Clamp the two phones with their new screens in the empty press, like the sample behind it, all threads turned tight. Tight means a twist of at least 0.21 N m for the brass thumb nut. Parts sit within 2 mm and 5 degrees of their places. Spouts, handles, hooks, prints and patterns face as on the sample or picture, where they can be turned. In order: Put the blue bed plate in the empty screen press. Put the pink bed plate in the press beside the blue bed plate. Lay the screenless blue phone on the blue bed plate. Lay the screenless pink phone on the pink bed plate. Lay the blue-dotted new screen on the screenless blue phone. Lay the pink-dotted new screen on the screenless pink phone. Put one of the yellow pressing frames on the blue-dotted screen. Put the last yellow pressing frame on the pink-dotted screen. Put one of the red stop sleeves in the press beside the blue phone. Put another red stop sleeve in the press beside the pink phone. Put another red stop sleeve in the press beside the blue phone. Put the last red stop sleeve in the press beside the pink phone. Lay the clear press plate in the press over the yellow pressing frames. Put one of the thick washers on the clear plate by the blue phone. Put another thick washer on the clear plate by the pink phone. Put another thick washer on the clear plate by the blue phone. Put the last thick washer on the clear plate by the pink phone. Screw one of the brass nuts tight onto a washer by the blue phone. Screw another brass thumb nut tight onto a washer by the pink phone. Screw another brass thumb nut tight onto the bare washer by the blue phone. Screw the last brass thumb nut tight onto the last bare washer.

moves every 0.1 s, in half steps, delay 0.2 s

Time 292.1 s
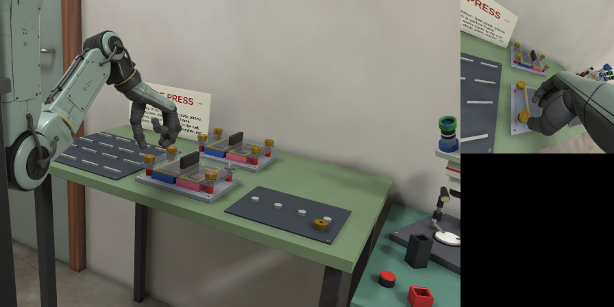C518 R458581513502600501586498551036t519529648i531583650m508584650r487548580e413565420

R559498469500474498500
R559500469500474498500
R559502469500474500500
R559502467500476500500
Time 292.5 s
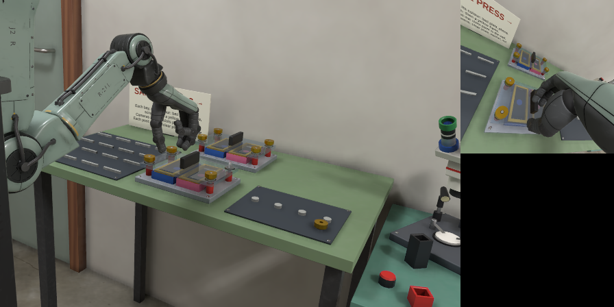C518 R473580505501600502573498569040t519526648i531585650m508586650r487548580e410565419

R563502467500474498500
R565504465498472498500
R569506464498470500500
R574508462500468500500
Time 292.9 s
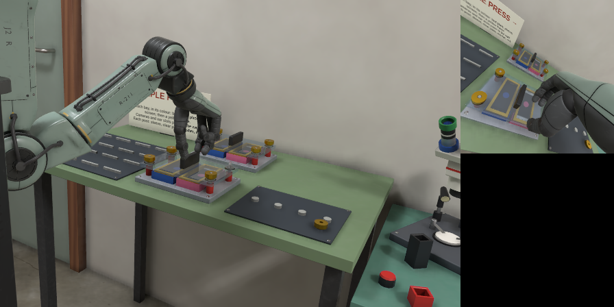C518 R487581498501600502557498582040t519526648i531585650m508586650r487548580e414565425

R580510457500466500500
R582510457498466500500
R582512457498466498500
R580514457500466498500
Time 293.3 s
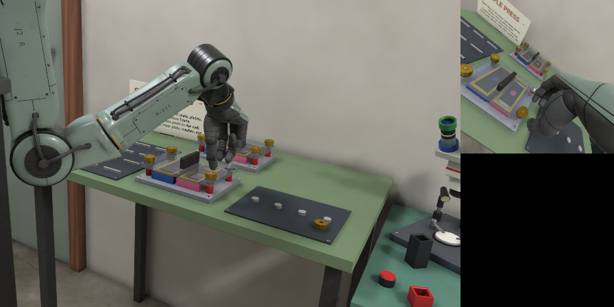C518 R504583489500600502534498594040t519526648i531585650m508586650r487548580e429564431

R580514459500464500500
R580512459500464500500
R580514457500466498500
R578514459498468498500
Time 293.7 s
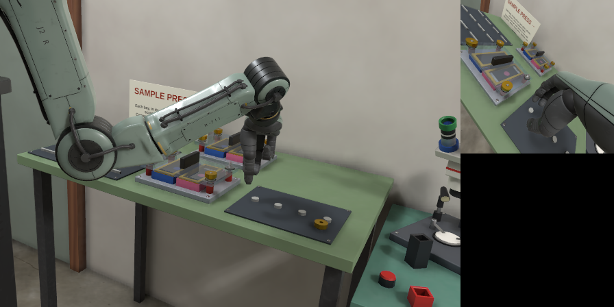C518 R520586481500600502511498599040t519526648i531585650m508586650r487548580e444561432

R574512462498468500500
R568512462500470500500
R563512465500472498500
R559512469500474498500
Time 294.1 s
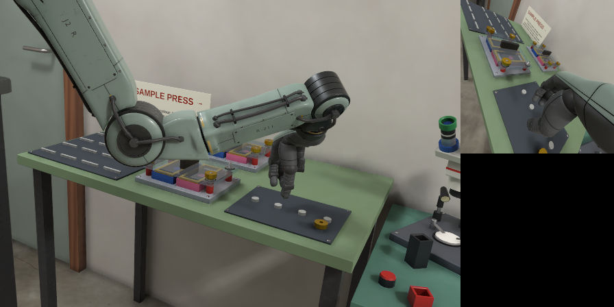C518 R540589471499600502481497598040t519526648i531585650m508586650r487548580e470549432

R554510474500476498500
R550510474498480498500
R538510480498484498500
R525512487500488498500
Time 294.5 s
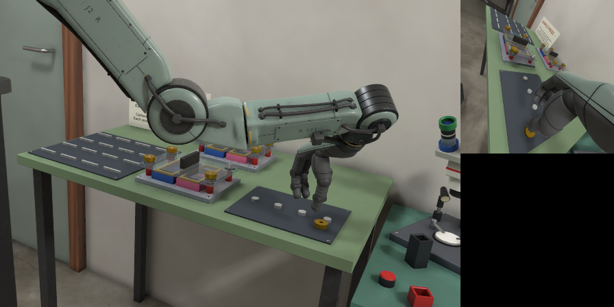C518 R551592466499600503464497593040t519526648i531585650m508586650r487548580e482540431

R513510493
R506504495500498500500
hold
hold
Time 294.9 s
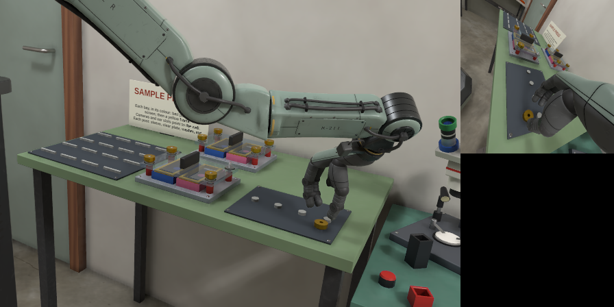C518 R558594462499600502456497590040t519526648i531585650m508586650r487548580e491532431

hold
hold
hold
R500512500
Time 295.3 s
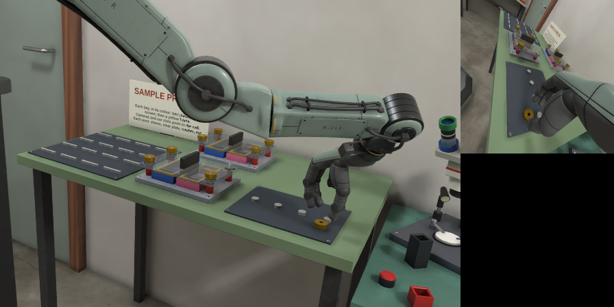C518 R558594462499600502455497589040t519526648i531585650m508586650r487548580e491531431

R500524500
R500528500
R500528500498500498500
R498524500
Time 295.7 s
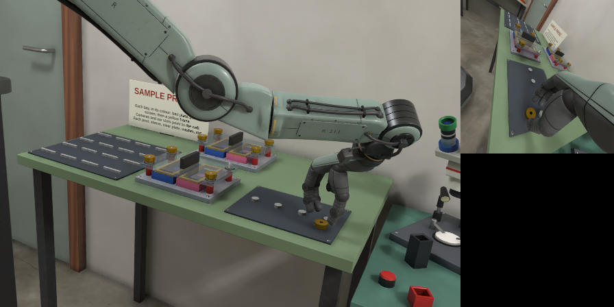C518 R558598462499600502455497589040t519526648i531585650m508586650r487548580e492531431

R498516500
R500506500
hold
R500500500
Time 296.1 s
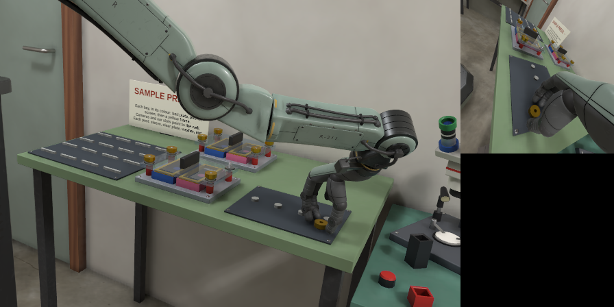C518 R558602462499600501455498589040t519526648i531585650m508586650r487548580e492530431

Rt500504500i500496500m500497500
Rt500505500i500494500m500496500
Ri500494500m500496500
Rt500504500i500494500m500496500
Rt500504500i500494500m500496500
Ri500494500m500496500
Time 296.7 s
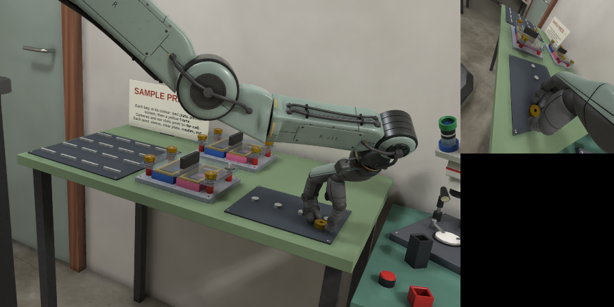C518 R558602462499600501455499589032t519530648i531580650m508582650r487548580e492530431

Rt500504500i500494499m500496500
Rt500499500i500499499m500496500
Rm500496500
Rm500495500
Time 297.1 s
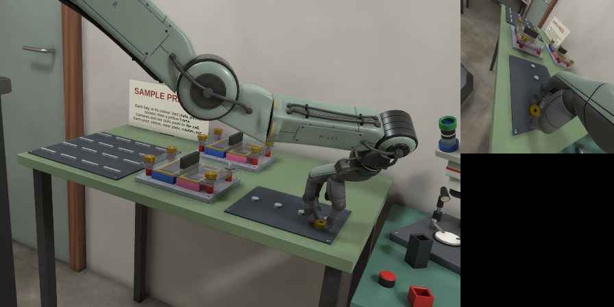C518 R558602462499600501455499589024t519533649i531574650m508577650r487548580e492530431

Rm500495500
Rt501506499i499498500m500499500r500500499
Rt501511498i499497500m500499499r500500497
Rt501514497i499495499m499498498r500500496
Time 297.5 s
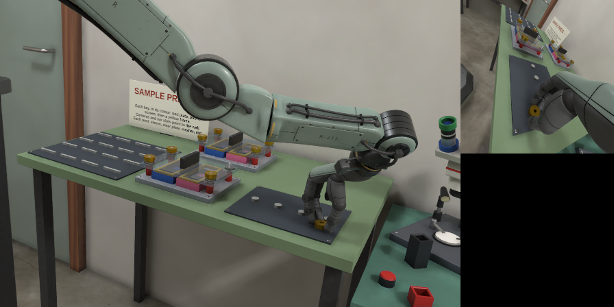C518 R558602462499600501455499589024t519531649i531575650m508573650r487548580e492530431

Rm499496497
Rt500509498m500495498r500500497
Rr500500497
Rm500496499r500500497
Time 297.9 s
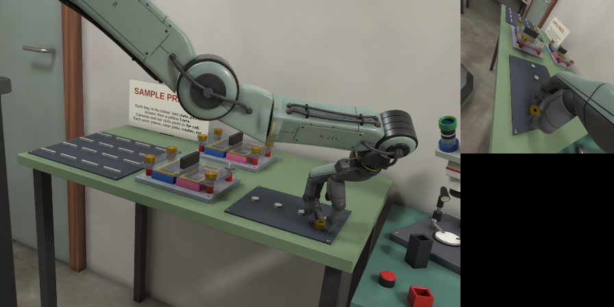C518 R558602462499600501455499589021t519534648i531575650m508574649r487549576e492530431

Rr500501497
R500492500r500501497
R500478500
R498468502r500501497
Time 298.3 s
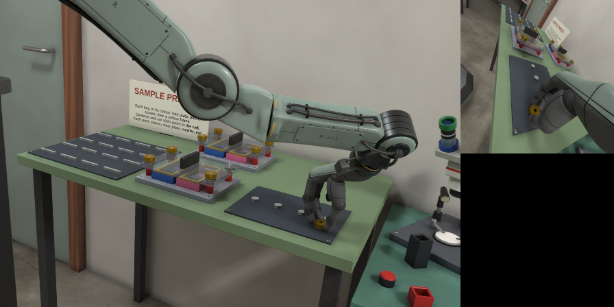C518 R558602462499600501455499589021t519534648i531575650m508574650r487549572e492530431

R494466505
R487466513
R479470524t501511497i499493498m500495498r500501498
R464476538500502500500t501513497i499492498
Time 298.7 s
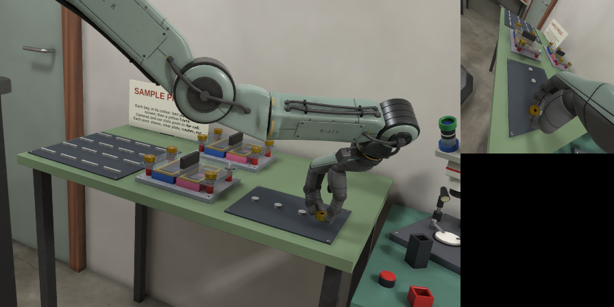C518 R557596462499600501455499589021t519534648i531575650m508574649r487550569e491532431

R448482556
R435484569500502502500
R432486574500504502500t502512497
R432486576
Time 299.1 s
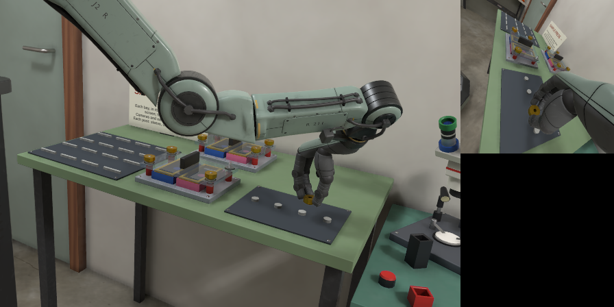C518 R549591471500600501456499590020t518535648i531574650m508573649r487551567e483540434

R432486574502502502500
R432484574502502502500
R432484574500502502500
R432486576500504500500
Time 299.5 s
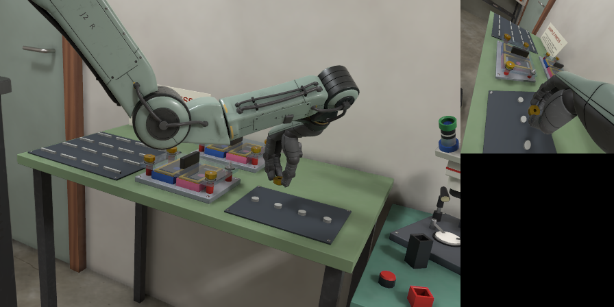C518 R534587487500600501458499591020t518535648i531574650m508573649r487551567e470548440

R432490576
R433494572502502502500
R439496565502502502500
R453502549
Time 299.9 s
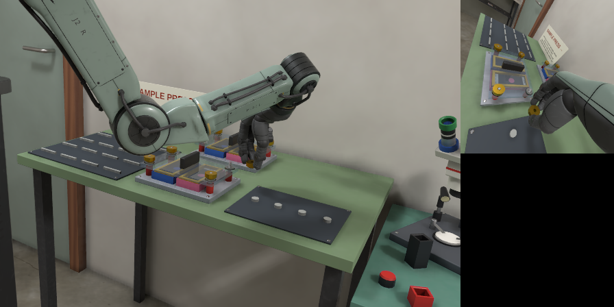C518 R516584506500600501460499592020t518535648i531574650m508573649r487551567e458554446

R473510529
R489510513
R496506504
Rt502510498m500496499
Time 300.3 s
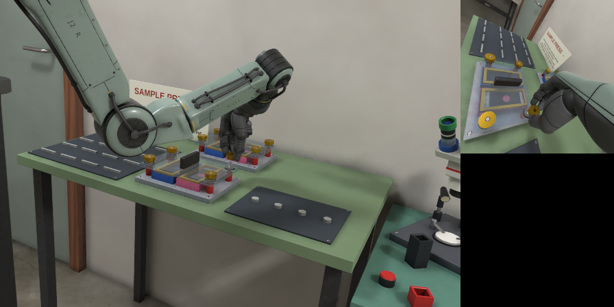C518 R507585515500600501461499592020t518535648i531574650m508573649r487551567e453555448

R498502500t502508499i499494498m500497499
hold
R500500500t502509498
hold
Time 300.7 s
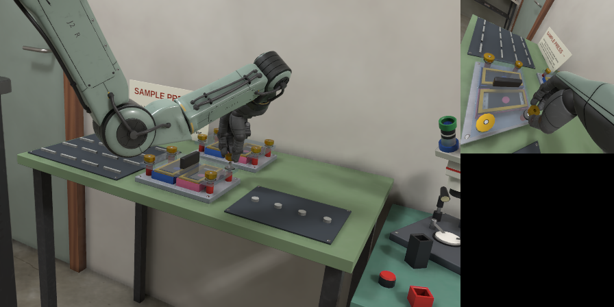C518 R507586516499600501461498592021t519534649i531574650m508573650r487551567e453555448

hold
hold
R500502502498502502500
R500504504
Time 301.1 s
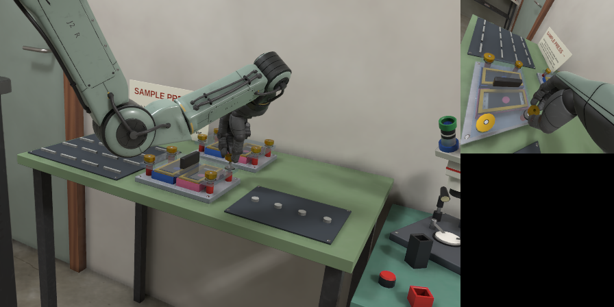C518 R507586516499600502461498592021t519534649i531574650m508573650r487551567e453555448

R502508502
R502512500
R500514500
R498514500500506500500
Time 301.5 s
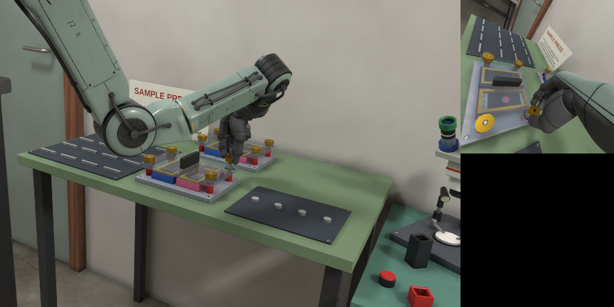C518 R507588516498600501462499592021t519534649i531574650m508573650r487551567e453555448

R500508500500536500500
R500502500500570500500
R500502500500582498500t501510498i498493498
R500502500500580498500t501512497
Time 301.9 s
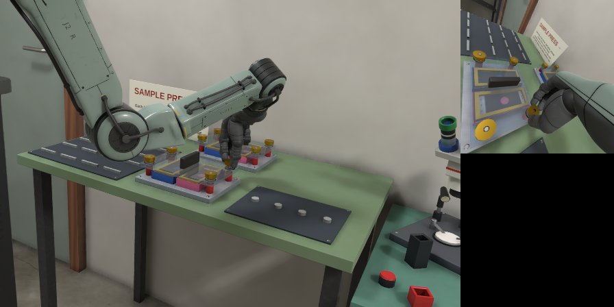C518 R507589516498600501480499598021t519534649i531574650m508573649r487551567e450557446

R500502500500576500500t502513497i498492498m499496499
R502502500500572500500
R502502500500570498500
R500502500500558498500
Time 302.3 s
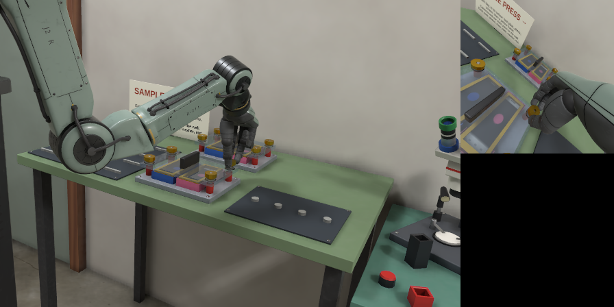C518 R507589516498600501545500589020t518534649i531574650m508572649r487551567e434563439

R500500500502530498500
R502502500
hold
hold
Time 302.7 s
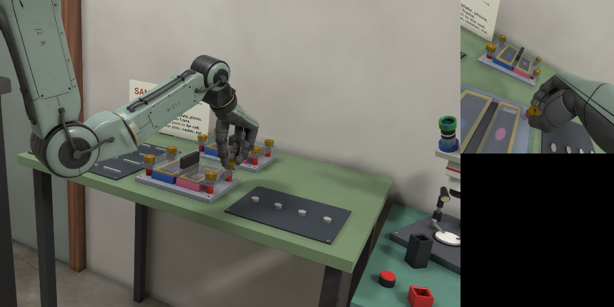C518 R507589516500600503567498574020t518534649i531574650m508572650r487551567e429564437

R502504502498500498500t501508498i499496498m500498499
R502506504t500501500i500499500m500499500
R500506504498500498500t500499500i500501500m500501500
R501506506
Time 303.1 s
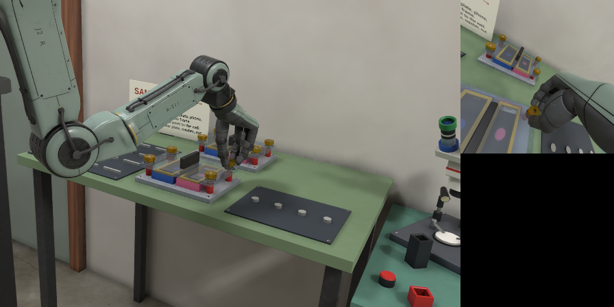C518 R507590516500600502567498574021t518533649i530573650m508572649r487551567e429564438

R494504523500498500500i500502500m500502500
R490500539500494500500t501500500i500502500m500502500
R503500546500492500500t502500499i500505500m500505500
R523500542502492500500t502502499m500504500
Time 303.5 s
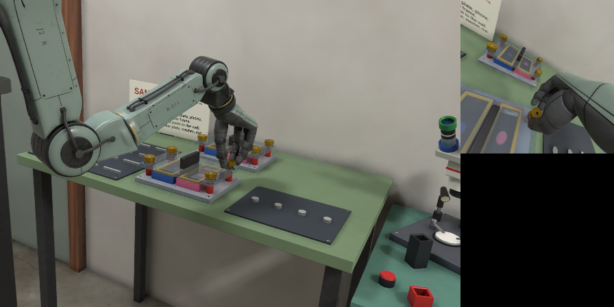C518 R506590520501600501566499575029t517526649i531575650m508574649r487551567e430563439

R541500524502490498500
R549500503500490498500t498506499
R542500475500492500500t493505499
R525500455500490500500t490500499
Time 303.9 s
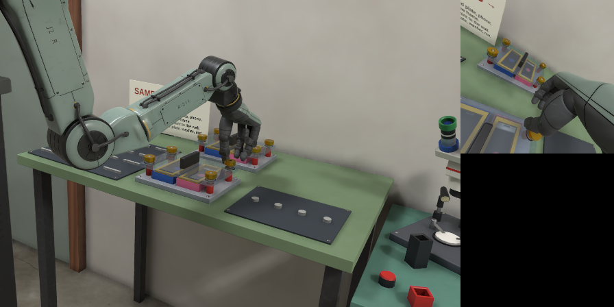C518 R511590526501600501561498579032t527527649i531579650m508578650r487551567e435562444

R499502450500490500500t490495500
R473502457500490500500t494492501
R457502478500492500500t497492501
R456500499500492500500t501496501r500500501
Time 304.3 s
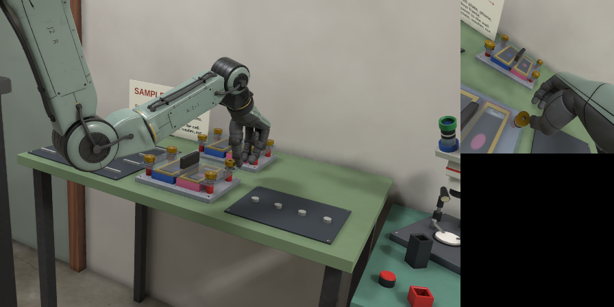C518 R514590518500600501556499583027t516532647i531579650m508578650r487551567e437562442

R464502520500492500500t504501501i500501500m500503500r500498506
R476500535500492500500t504503501
R495500543500490500500t503505500r500499506
R515500545500490500500t503507499r500499504
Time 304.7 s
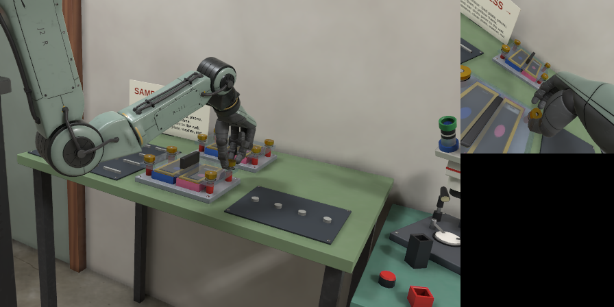C518 R505591520501600502550498586036t517525649i531580650m508580650r487549572e431563439

R536500532500492500500t501509499
R549498511500492500500t499509499
R546498483500492500500t496506499r500500501
R532500460502492500500t494502500
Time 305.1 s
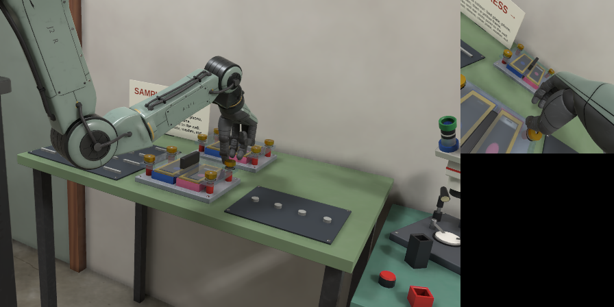C518 R509591527501600501545499589030t524532649i531580650m508581650r487548576e436562444

R507502453502492500500t494498500
R483502456500492500500t496495501
R467500471500492500500t498494501
R457502489500492500500t501493501
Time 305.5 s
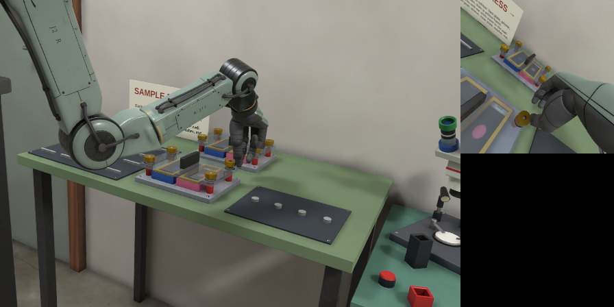C518 R513590518501600502539498592024t516538647i531580650m508581650r487549576e438561442

R457502513498492500500t504493501
R465500532498492502500t506497501
R485500544500492502500t506500500
R505500548500492500500t505504500
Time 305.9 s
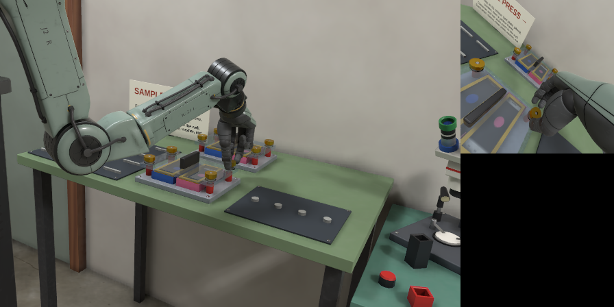C518 R505591518501600501534498594035t515527649i531580650m508581650r487549576e434563439

R528498539500492500500t503507499
R547498521502492500500t500508499
R549498493502492500500t496507499
R539500470500490500500t492502500
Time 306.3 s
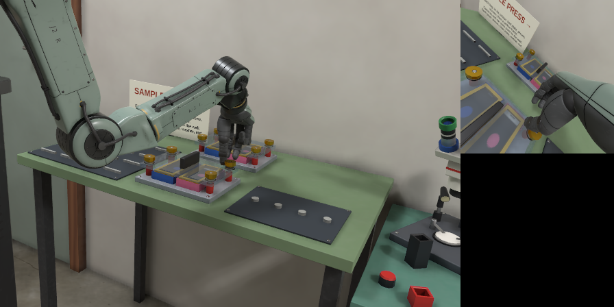C518 R507591527500600501528499596033t526529649i531580650m508581650r487549576e438561444

R517502456500490498500t491497501
R493502452500492500500t493493501
R470502463500492500500t497491501
R458502480500492500500t500491501
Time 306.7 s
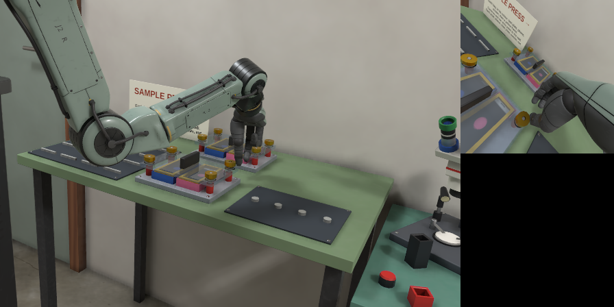C518 R512591519500600502520498598024t516538648i531580650m508581650r487549576e442560443

R456502505500492500500t503494501
R462500524500492500500t505497501
R480500538500492500500t504500500
R497500547500492502500t505504500
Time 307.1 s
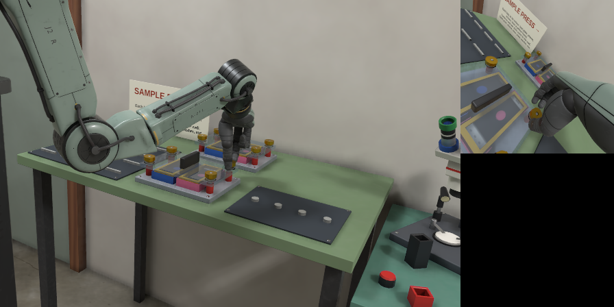C518 R504591519501600502514498599036t516525649i531580650m508581650r487549576e437562441

R521500542500492502500t503507499
R541500530500492500500t500510499
R551498503502492498500t495509499
R548500477502492498500t492504500
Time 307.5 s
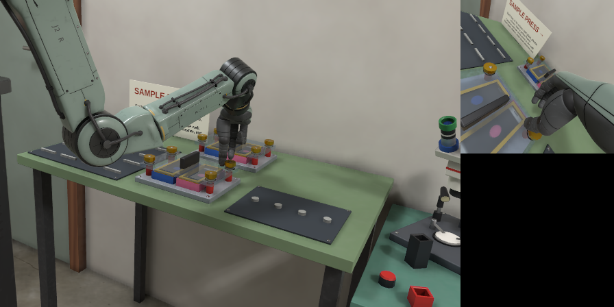C518 R504591527499600501509499600034t527527649i531580650m508581650r487549576e441560445

R526502459500492500500t492498500
R503500451500492500500t494494501
R479502458500490500500t497492501
R463502472500490500500t499492501
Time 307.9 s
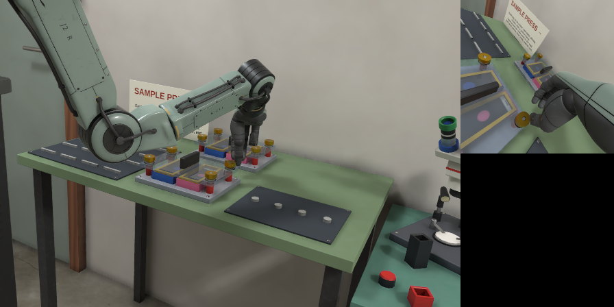C518 R512591522500600502503498600022t518539647i531580650m508581650r487549576e447558447

R455502495498492500500t503493501
R458500517498492500500t505497501
R472500535500492500500t505500501
R489500545500492502500t505504500
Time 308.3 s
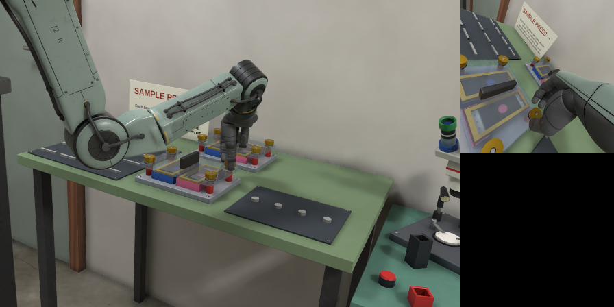C518 R504591518500600502496498600035t515527649i531580650m508581650r487549576e442560443

R515500545500492502500t503507499
R536498536502492500500t500509499
R548498513502492498500t495508499
R551500484500492500500t492503499
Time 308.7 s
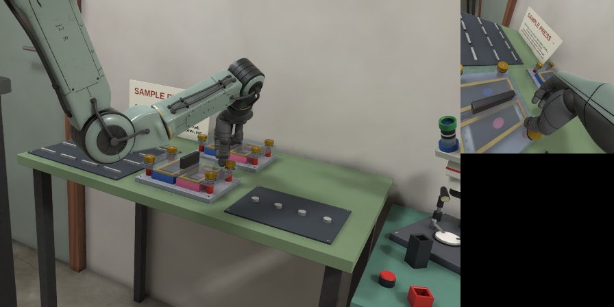C518 R504591527499600501489498599031t527531649i531580650m508581650r487549576e446558448

R534500464500492500500t492498500
R513500452500492500500t493494501
R487500455500492500500t496491502
R468502465500492500500t499490502
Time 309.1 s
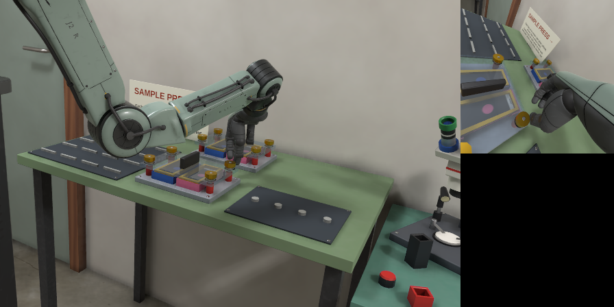C518 R511591523499600502484498599022t518539647i531580650m508581650r487549576e451556449

R456502487500492500500t503493501
R457500509500492500500t505497500
R467500530500492500500t505500500
R482500542500492500500t504504500
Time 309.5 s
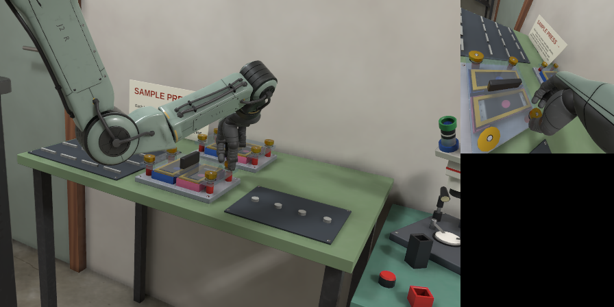C518 R503591518500600502477498597036t516525649i531580650m508581650r487549576e445559445

R507498546500492500500t502507499
R529498541500492500500t499509499
R544498519500492500500t495508499
R552498498502490500500t491508499
